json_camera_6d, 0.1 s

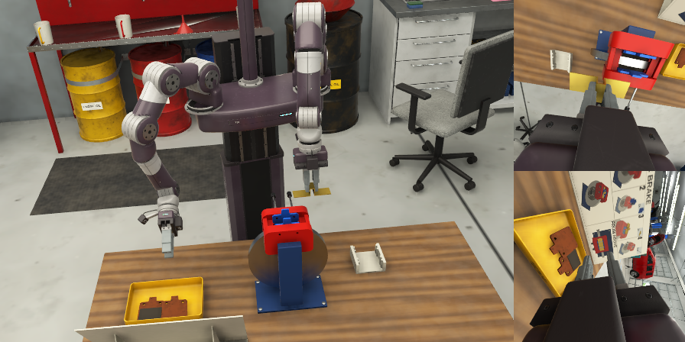R -280 254 1733, 8 84 -54, -4 -53 -84, 29. L 163 46 1655, 7 89 45, -100 10 -2, 16. Base. Camera 1311, -6 -84 -54
{"right": {"position": [-0.280, 0.254, 1.733], "rotation": [0.996, -0.088, 0.012, -0.037, -0.534, -0.845], "gripper": 0.029}, "left": {"position": [0.163, 0.046, 1.655], "rotation": [0.064, 0.447, -0.892, -0.995, 0.096, -0.024], "gripper": 0.016}, "base": [0.000, 0.000, 0.000]}

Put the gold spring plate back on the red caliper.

{"right": {"position": [-0.280, 0.254, 1.733], "rotation": [0.996, -0.089, 0.012, -0.037, -0.535, -0.844], "gripper": 0.029}, "left": {"position": [0.117, 0.066, 1.631], "rotation": [0.061, 0.388, -0.920, -0.996, 0.088, -0.029], "gripper": 0.000}, "base": [0.000, 0.000, 0.000]}
